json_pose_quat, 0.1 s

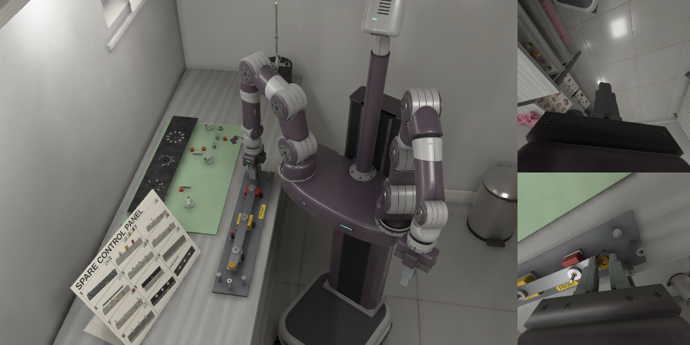R 22 -417 891, 1 0 -100, -97 -26 -1, 22. L 288 330 1143, 22 0 -98, 0 100 0, 0. Base. Camera 1127 557 2309, -55 -47 -69, -63 78 -3
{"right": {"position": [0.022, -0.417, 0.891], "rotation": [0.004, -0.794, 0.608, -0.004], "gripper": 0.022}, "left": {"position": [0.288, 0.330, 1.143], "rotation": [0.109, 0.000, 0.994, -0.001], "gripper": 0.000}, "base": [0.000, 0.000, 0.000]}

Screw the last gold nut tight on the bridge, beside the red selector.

{"right": {"position": [0.021, -0.417, 0.891], "rotation": [0.002, -0.793, 0.609, -0.001], "gripper": 0.017}, "left": {"position": [0.287, 0.330, 1.143]}}
